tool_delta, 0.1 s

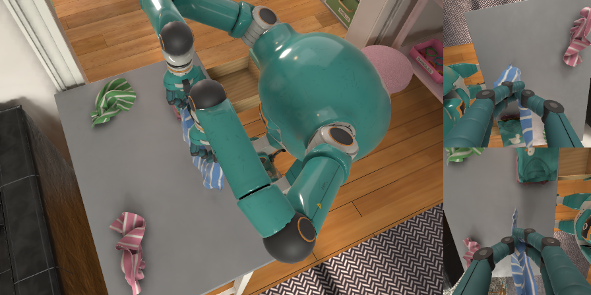R -88 769 574, 0 100 0, 92 0 40, 0, tips 0 -2 145, 12 1 145, -12 4 148. L -16 770 417, 1 100 0, -98 1 -22, 0, tips 0 3 143, 12 4 143, -12 -6 148. Base. Camera 1740, 2 87 50, 100 -2 0

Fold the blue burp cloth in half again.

R501507504500500500500t500524484i500484491m500479488 L500493503500500509500t500479487i500510494m500523488
